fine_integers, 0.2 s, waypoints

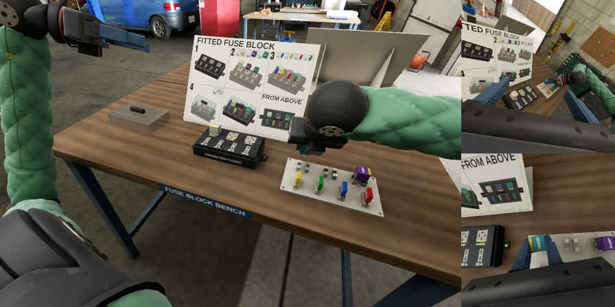R 594 122 83, 56 21 -80, 36 -93 0, 27. L 441 483 305, 67 -69 -28, -62 -73 28, 110. Camera 130 52 406, 65 42 -63, 55 -84 0
59353,12201,8254,-28327,-5300,-9343,2684,44112,48313,30522,20463,-5174,13496,11000

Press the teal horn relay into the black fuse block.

59381,13650,9704,-27318,-7497,-9122,18,44123,48323,30514,20466,-5183,13505,11000
